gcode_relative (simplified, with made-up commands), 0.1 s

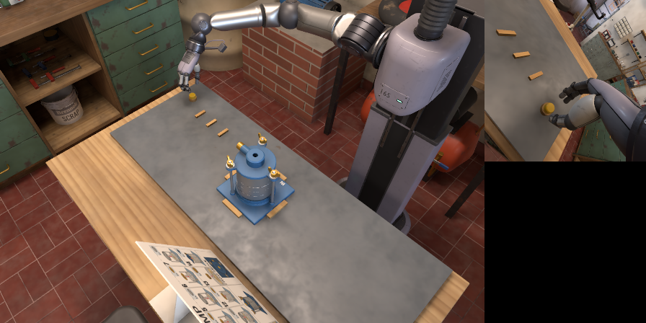R 403 -568 936, 0 0 -100, 99 17 0, 34, tips 13 16 105, 20 63 105, 5 63 106, -8 34 55. Base. Camera 937 292 1755, -41 -47 -78, -73 68 -3

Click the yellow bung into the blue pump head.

G91 G1 X2.2 Y1.0 Z-10.8 A0.0 B0.0 C0.0 S34.0
